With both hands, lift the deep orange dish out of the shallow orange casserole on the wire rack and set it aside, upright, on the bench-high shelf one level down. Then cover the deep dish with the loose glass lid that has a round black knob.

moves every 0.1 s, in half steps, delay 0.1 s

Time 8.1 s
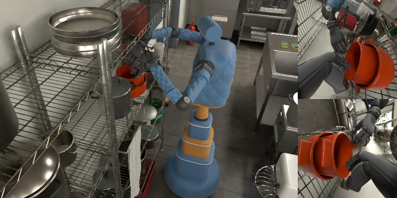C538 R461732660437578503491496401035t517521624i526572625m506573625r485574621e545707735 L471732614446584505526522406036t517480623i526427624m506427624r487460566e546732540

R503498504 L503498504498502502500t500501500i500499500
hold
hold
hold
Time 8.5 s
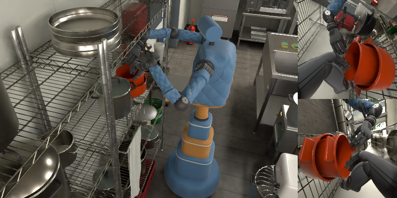C538 R460733660437578494500492400037t517519624i526573625m506574625r485574621e545708737 L471732615446584504524520405037t517480623i526426624m506427624r487460566e545734541

hold
hold
R508496503
R510494503 L506494501
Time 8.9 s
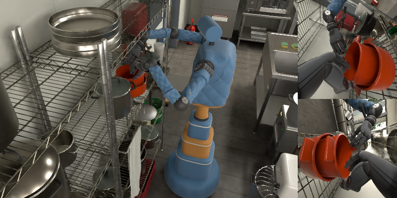C538 R460733661437578494499492400037t517519624i526573625m506574625r485574621e545708737 L470732616446584504524520405037t517480623i526426624m506427624r487460566e545734542

L508494503
R506496503
hold
hold
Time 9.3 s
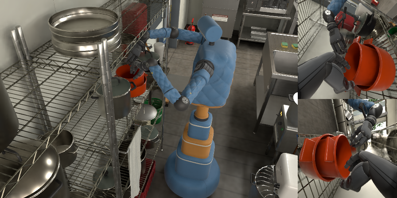C538 R461732661437578494499492400037t517519624i526573625m506574625r485574621e545708738 L471732616446584504524520405037t517480623i526426624m506427624r487460566e545734541

R504504503500498500500 L502504500
R502512502t500502500i500499500m500499500r500499500e499502494 L500514500
R498526502 L498526502t500496500i500502500m500502500
R496534501t500503500i500497500m500497500r500497500 L496536501t500498500
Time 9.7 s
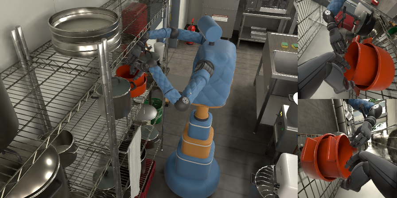C538 R460735661437578493500492400036t517520624i526573625m506573625r485574621e545708738 L470735616446584504524521405037t517480623i526426624m506427624r487460566e545734541

R496542499t500505499m500499500r500497500 L496542501t500496500
R496540501t500510498i500494499m500497499r500497500 L498540502t501489498i500505499m500505499r500500498
R498530502t500503500i500498500m500499500r500498500 L500530502t500501500i500501500m500500501r500500501
R500518502t500507499i500496499m500497499 L500518502t500492498i500504499m500504499r500500499
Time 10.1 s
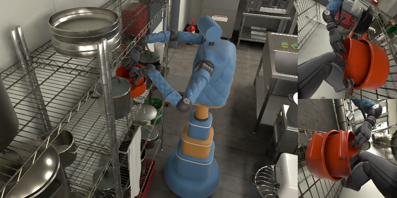C538 R459744661438578493500492400026t517527623i525569624m506571624r485570621e545713737 L469744616446584504524520405026t518473623i526430624m506430624r487460565e548735540

Rt500497500i500501500m500499500 Lt499503501i500500501m500500501r500500501
Rt500497500m500499500 L504500503t500496500i500501500m500503499
R506496501t500499501i500499501m500498501r500497500 Lt501491498i500504499m500505498r500500498
Rt500502501i500497501m500496501r500495500 Lt500498501i500503500m500504500r500500501
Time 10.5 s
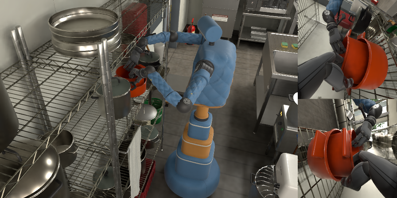C538 R458746661438578493500492400026t517526623i525568624m506569624r485570621e544715737 L468746616446584504524520405024t517472623i526431624m506432624r487460566e548735540

Rt500504500i500496500m500495500r500495500 Lt500502501i500503501m500503501
Rt500505500i499494500m500494500r500498500 Lt500505501m500502502
Rt500505500i499494500m500494500r500501500 Lt500504500i500504500m500504500
Ri499495500m500495500r500501500 Li499506500m500505500
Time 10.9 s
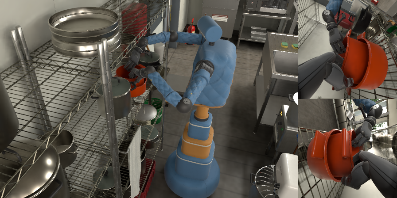C538 R458746660437578493501492400017t517530624i525563625m506564625r486566621e544715737 L468746616446584504524521405020t517472623i525435625m506436625r487460567e548735540

Rt500504500i499494500m500494500 Li499506500m500505500
Rt500504500i499494500m500494500 Li500505500m500505500
R504498503t500505500i499494500m500497500 Li499506500m500505500
Rt500505500i499494499m500500499 Li499506500m500505500
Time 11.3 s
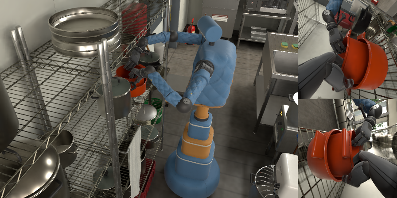C538 R458746660437578493501492400006t517535624i524556625m506558626r486568621e544715737 L468746616446584504524521405016t517474623i525441625m506442625r487460567e548735540

Rt500504498m500496498r500498499 Li499506500m500505500
Rt501514495i499492497m500492497r500497499 Lt500494500i500503499m500502499
Rt503522490i499487494m500489496r500495499 L504498501t501483496i499508496m500506496r500500498
Rt503525489i499487493m500489495 Lt500495500i500502500m500502500r500500499
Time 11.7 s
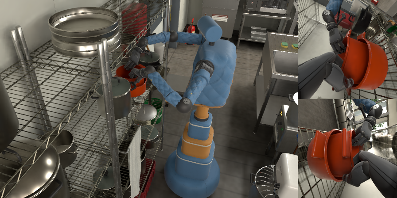C538 R458746660437578493501492400001t517537623i524552624m506558625r486567621e544715737 L468746616446584504524521405008t517472623i524448624m506447624r487460567e548735540

Rt504526488i499487493 Li500499500m500500501
Ri499488494m500489495r500496499 Lt501491498i500502499m500505498r500500499
Lt503479493i499509496m500510494r500500497
Lt503474490i499511495m500513492
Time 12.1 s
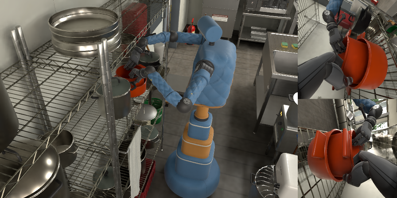C538 R458746660437578493501492400000t517538623i524551624m506558625r486566621e544715737 L468746616446584504524520405002t517468623i524451623m506448624r487460565e548735540

R504494503 L504494503r500500497
R504488503 L504488503t504475490i499510496m500514493r500500497
R504476503 L504476503t504475490
R506456503 L506454503502500502500i499511495m500514492r500500497
